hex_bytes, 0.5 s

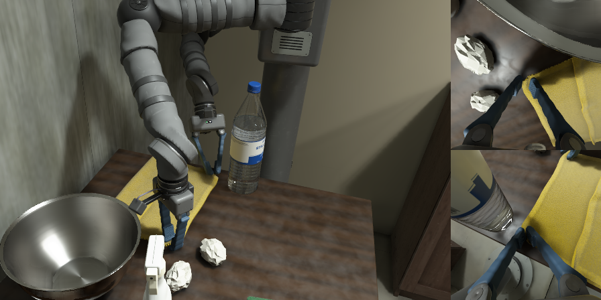R 14 704 963, 19 78 -60, -95 0 -30, 3. L -73 708 686, 0 100 0, -61 0 80, 16. Camera 1464, 4 55 84, 100 -7 0

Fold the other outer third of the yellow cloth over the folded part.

81A81E7DC7FF800801F4F80781F7D58167F580BFFF
